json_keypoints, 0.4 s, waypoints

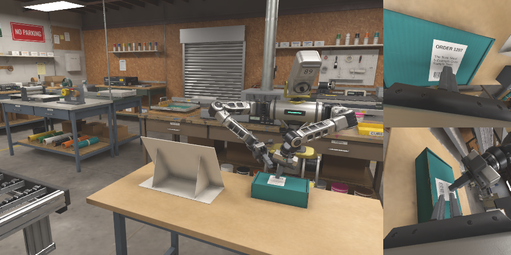R 422 -79 123, 68 63 -37, 47 1 88, 12. L 500 -28 101, -10 -27 -96, 1 -96 27, 0. Base. Camera 1789 98 638, -88 -41 -23, -42 91 0
{"right": {"points": [340.1, -154.3, 167.1, 414.4, -78.7, 108.5, 429.5, -78.5, 137.0]}, "left": {"points": [512.5, 4.5, 216.1, 500.1, -37.9, 104.1, 499.9, -18.7, 98.6]}, "base": [0.0, 0.0, 0.000]}

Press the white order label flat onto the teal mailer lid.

{"right": {"points": [340.5, -154.3, 167.1, 414.6, -78.7, 108.3, 429.8, -78.4, 136.7]}, "left": {"points": [509.3, 4.6, 198.6, 491.3, -37.9, 87.4, 491.2, -18.7, 81.8]}}
